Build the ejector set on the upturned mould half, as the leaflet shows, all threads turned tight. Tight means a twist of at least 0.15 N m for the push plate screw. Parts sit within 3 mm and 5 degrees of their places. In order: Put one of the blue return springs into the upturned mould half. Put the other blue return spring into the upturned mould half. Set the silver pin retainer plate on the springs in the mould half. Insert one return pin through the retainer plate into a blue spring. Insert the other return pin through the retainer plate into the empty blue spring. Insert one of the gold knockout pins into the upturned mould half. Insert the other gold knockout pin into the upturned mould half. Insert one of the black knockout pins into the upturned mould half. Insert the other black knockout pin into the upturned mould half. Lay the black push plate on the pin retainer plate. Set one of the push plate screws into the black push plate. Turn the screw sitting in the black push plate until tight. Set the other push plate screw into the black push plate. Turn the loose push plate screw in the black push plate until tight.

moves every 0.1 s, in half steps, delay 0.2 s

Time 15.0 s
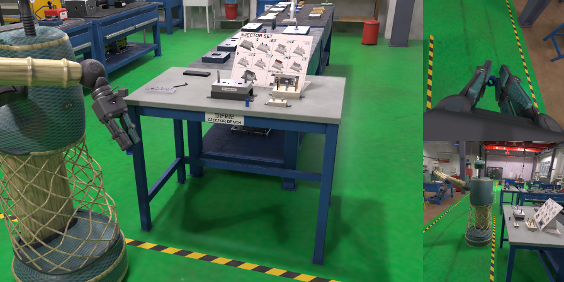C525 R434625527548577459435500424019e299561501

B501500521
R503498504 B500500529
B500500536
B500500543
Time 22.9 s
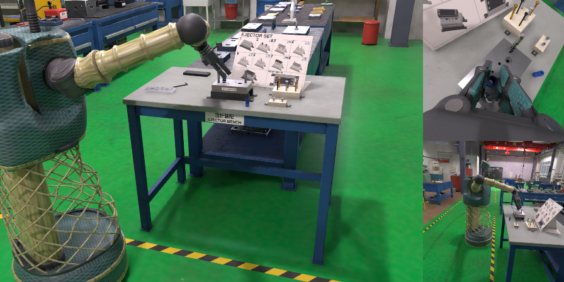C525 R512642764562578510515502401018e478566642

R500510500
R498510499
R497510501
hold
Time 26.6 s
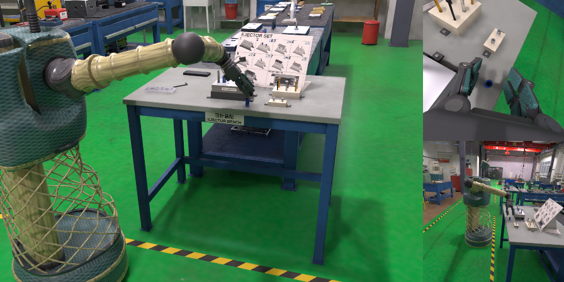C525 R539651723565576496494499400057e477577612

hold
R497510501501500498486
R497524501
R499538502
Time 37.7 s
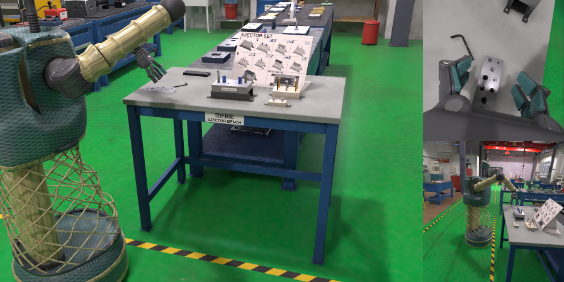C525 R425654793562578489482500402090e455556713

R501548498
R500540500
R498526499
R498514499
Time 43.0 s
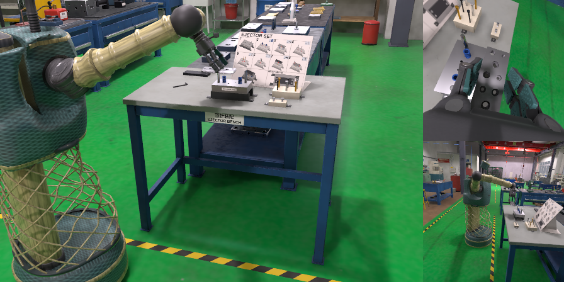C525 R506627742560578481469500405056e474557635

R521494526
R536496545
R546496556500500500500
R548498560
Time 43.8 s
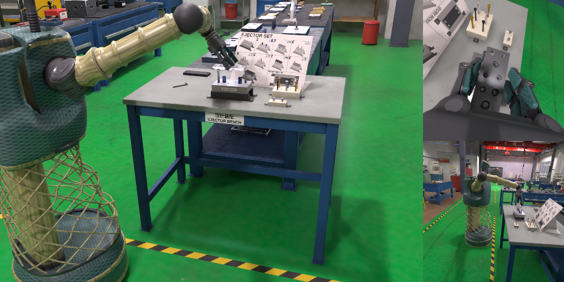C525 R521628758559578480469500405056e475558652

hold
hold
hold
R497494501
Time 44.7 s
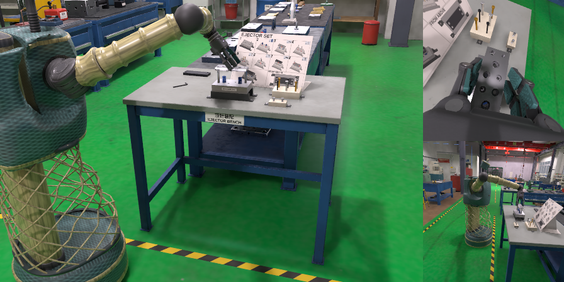C525 R522630760559578481469501405056e476559654

R496504500
R496508500
R496506503
R496502503
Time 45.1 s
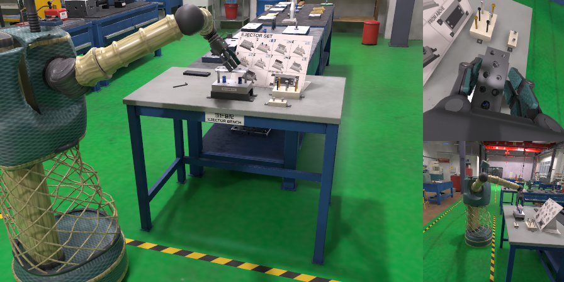C525 R522632760559578481469501405056e476560654

R495502502
R495506502
R496506500
R495504502
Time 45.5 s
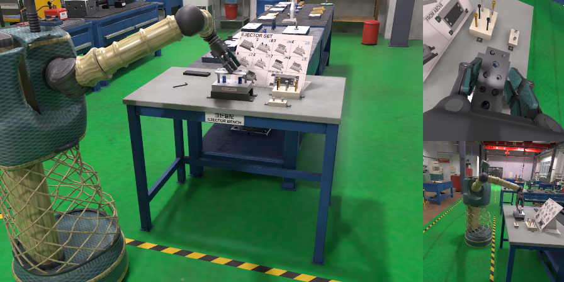C525 R522634760559578481469501405056e476561655

R495504502
R495504502
R495504502
R495504502
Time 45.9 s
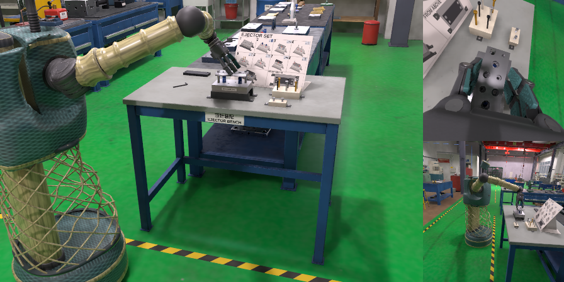C525 R522637760560578481469501405056e477562655

R495508502
hold
R497496501
hold
hold
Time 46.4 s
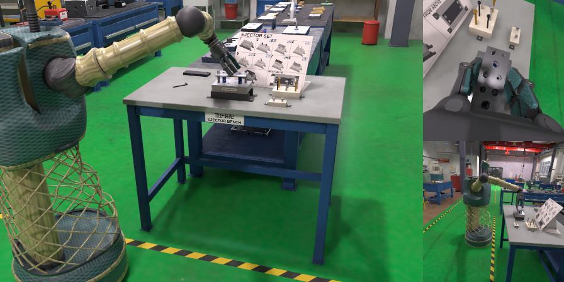C525 R522637760560578481469501405056e477562655

hold
R496492503
hold
R495492502
R495488502501500503500
R495488502502500505500
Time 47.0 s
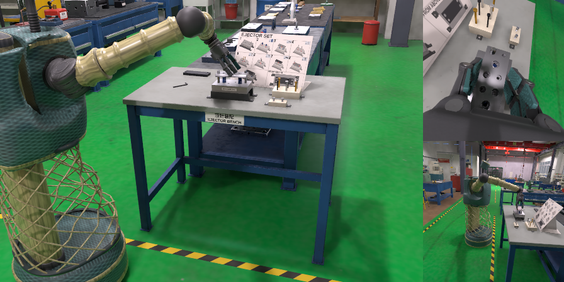C525 R522638760559579481469501405056e477562655

R493490501502500505500
R491494500
R491500500
R491502500
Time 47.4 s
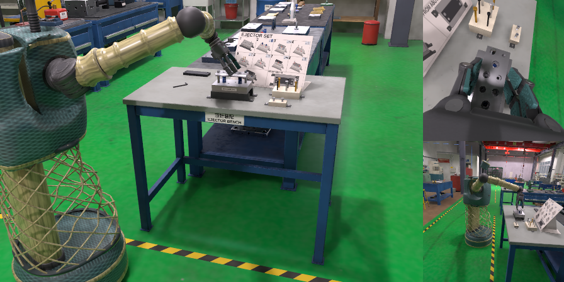C525 R522637760557580482469501405056e477562654

R493504501
R493502501
hold
hold
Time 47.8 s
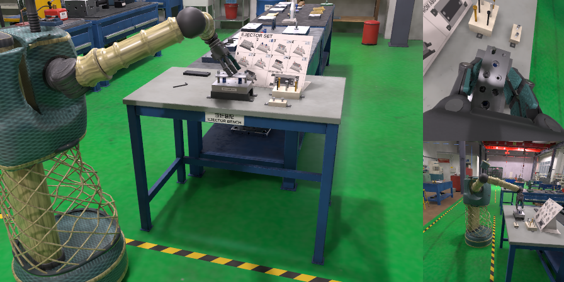C525 R522638760557580482469501405056e477562654

R497494501500500500500
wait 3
R497498501500500500514
hold
hold
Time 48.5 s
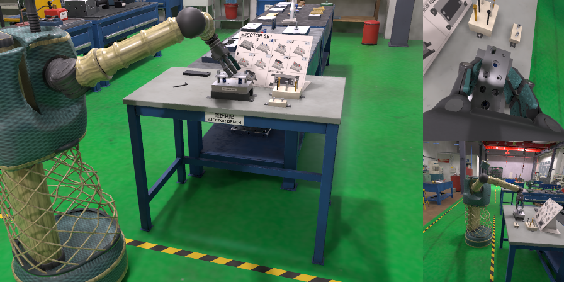C525 R522638760557580482469501405056e477562655

hold
R498498499
R496486498499500502500
R498468499499498502500
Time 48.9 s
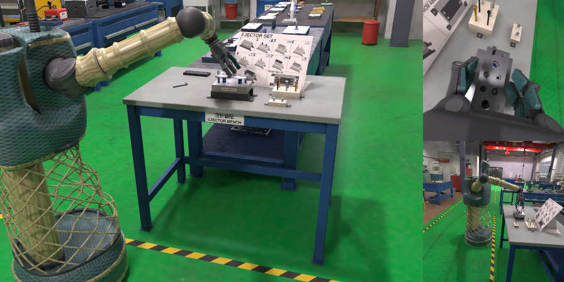C525 R522638760557580482469501405070e477562655

R513448500500496500500
R535438497500494500500
R571446493501486498500
R603460491499478497500
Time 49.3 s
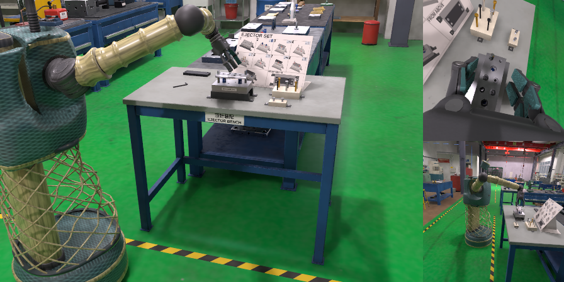C525 R524630760557580483471500404070e476560653

R620478488497476496500
R624492488500476496500
R627504487501474494500
R625510486501474494500
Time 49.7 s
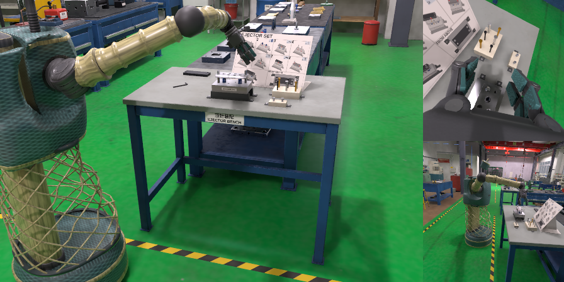C525 R546622758560580491485499401070e476560650

R624518488501474494500
R622524489501474494500
R606534488501478494500
R585540491500484496500
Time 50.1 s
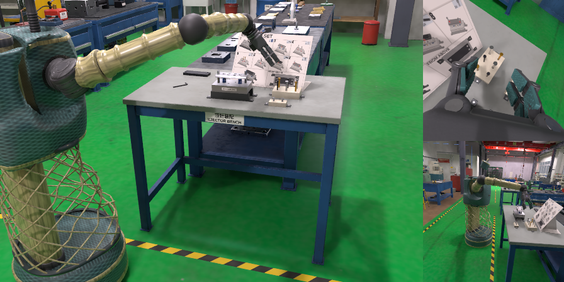C525 R574625755562578502504500400070e479567649

R554538495500490496500
R525530499
R506516501501498498500
hold
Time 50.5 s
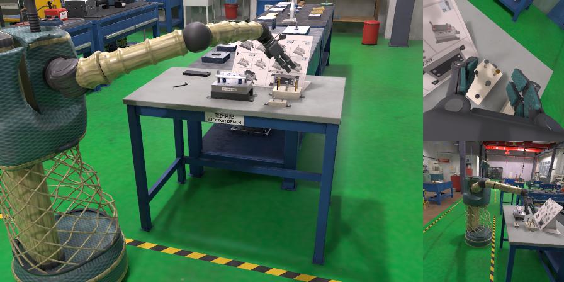C525 R590633753563577509514500401070e482576652

hold
hold
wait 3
R498498499500500500460
R498498499500500500460
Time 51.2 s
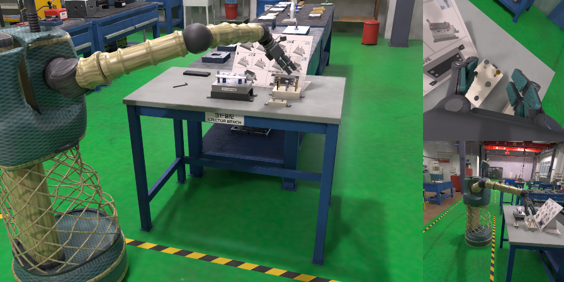C525 R590634753564577509515500401070e482577652

R499498502500500500460
R499498502500500500476
hold
hold
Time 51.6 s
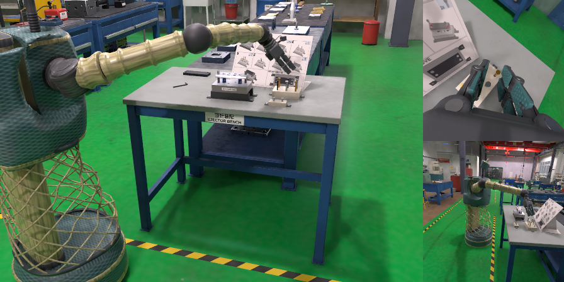C525 R590634753564577509515500401026e482577652

R497506501
R499522502
R500536500
R500546500
R500544500
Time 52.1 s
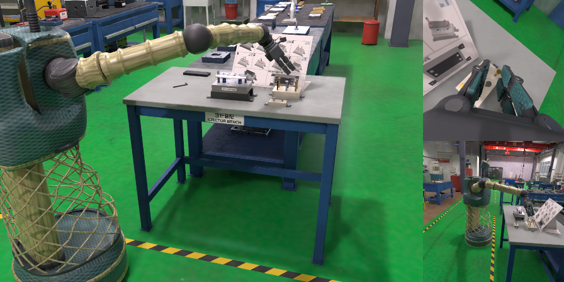C525 R590637754563577509515500401026e482578652

R499534502
R497520501
R498508499
R498500499
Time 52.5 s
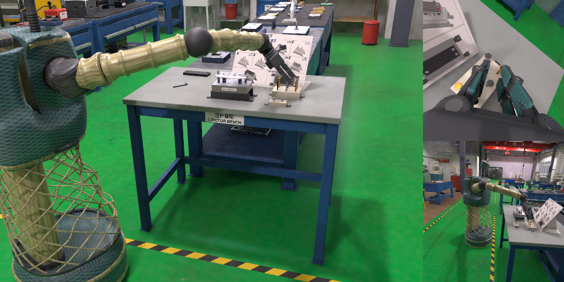C525 R591646754564577509515500401026e483581653

hold
hold
R499498502500500500474
hold
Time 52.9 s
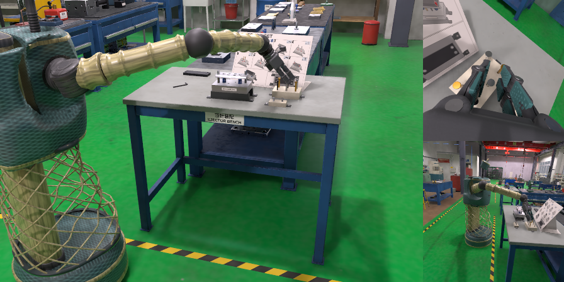C525 R590647753564577509515500401026e483582653

hold
R498498499
hold
hold
hold
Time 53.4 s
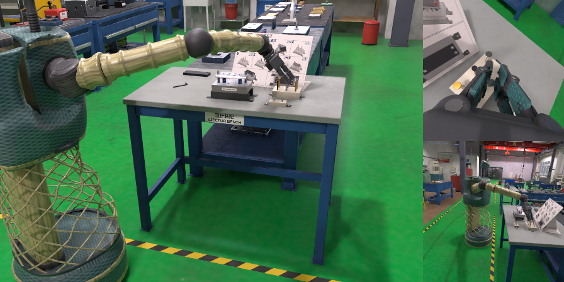C525 R591647753563577509515500401015e483582653

R499484502
R499468502
R497458501
R496456500
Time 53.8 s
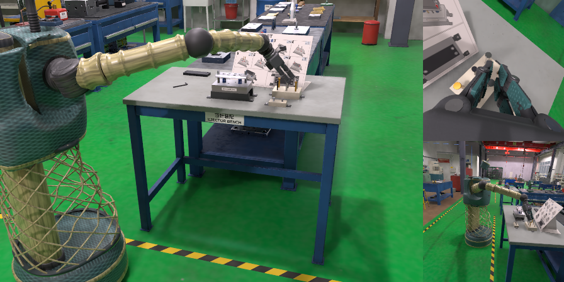C525 R591645754563577509515500401015e483581653

R493444501e496484494
R485428504
R463416506
R440414508
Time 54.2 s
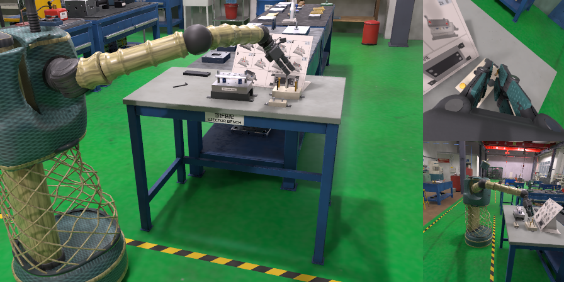C525 R589632754563577510515500401015e482576651

R420422512
R411436514
R403450516
R398460516
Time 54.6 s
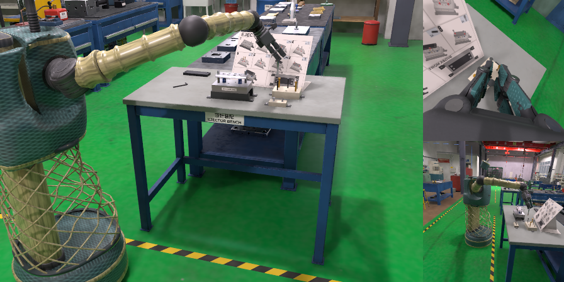C525 R573616756564576510515500401015e479566645

R394468516
R392472516
R392478516
R391484517e491480491
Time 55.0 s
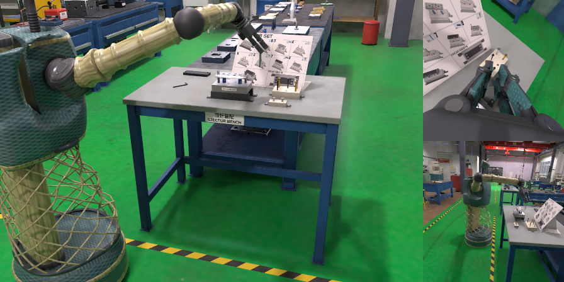C525 R554609758564576510515500401015e476561641

R388490518e491482496
R388496518e490480502
R391504517
R401514515
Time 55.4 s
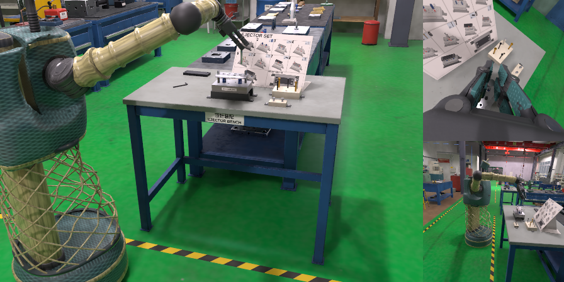C525 R531606762564576510515500401015e474556638

R429530512
R459544506
R483548503
R495540502
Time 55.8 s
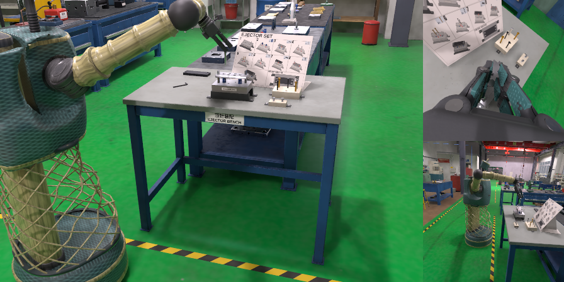C525 R513610764564576509515500401015e472553639

R497522501
hold
hold
hold
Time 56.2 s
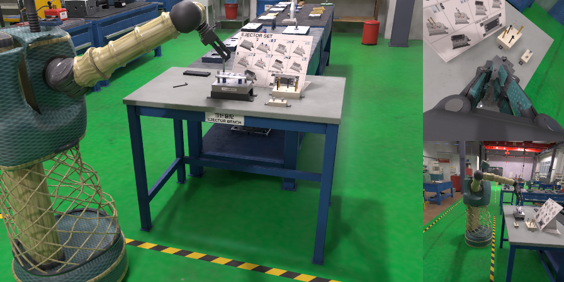C525 R512617764564576509515500401015e473555640

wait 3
R500502500
R501506498
R503510499
R500510500
